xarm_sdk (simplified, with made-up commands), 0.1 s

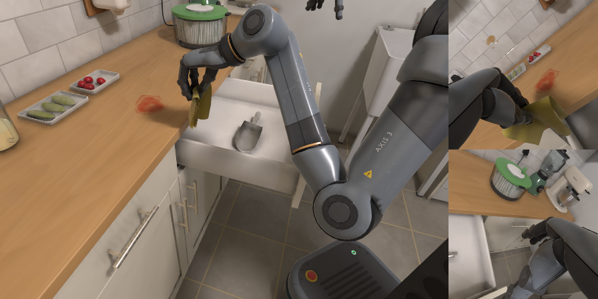R 530 17 393, 0 0 -100, 100 0 0, 96, tips 17 -13 122, 29 106 124, 6 107 125, -18 107 121. L 425 478 268, 18 18 -97, -68 -69 -25, 0, tips 16 -37 125, 24 -51 125, 6 -51 126, -13 -48 121. Camera -120 679 570, 68 -36 -64, -44 -90 3
right.set_servo_cartesian([530.0, 17.4, 393.1, 180.0, 0.0, 90.0])
right.set_gripper_position(850)
right.move_thumb(16.8, -12.7, 121.9)
right.move_index(29.1, 105.9, 123.5)
right.move_middle(5.6, 107.0, 124.6)
right.move_ring(-18.0, 106.8, 121.1)
left.set_servo_cartesian([425.0, 478.0, 268.3, -165.5, -0.2, -44.9])
left.set_gripper_position(0)
left.move_thumb(15.7, -37.4, 125.3)
left.move_index(23.8, -50.9, 124.9)
left.move_middle(5.6, -50.5, 126.0)
left.move_ring(-12.6, -47.8, 121.3)

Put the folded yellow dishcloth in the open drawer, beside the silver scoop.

right.set_servo_cartesian([530.3, 17.4, 392.9, 180.0, 0.0, 90.0])
left.set_servo_cartesian([456.9, 439.3, 263.1, -165.6, -0.3, -45.1])
left.move_thumb(18.2, -56.0, 119.4)
left.move_index(22.9, -43.5, 121.6)
left.move_middle(5.6, -44.1, 122.5)
left.move_ring(-13.1, -47.7, 121.3)
